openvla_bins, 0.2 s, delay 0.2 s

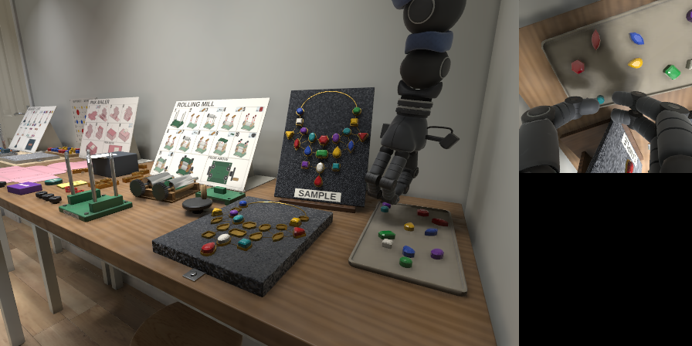R 282 54 584, -8 94 32, -77 15 -62, 17, tips 0 -21 158, 15 19 160, -15 19 160. Base. Camera 228, -1 -97 -23

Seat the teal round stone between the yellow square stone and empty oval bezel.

129 128 129 128 128 128 29 128 128 128 128 128 128 128 128 128 128 128 128
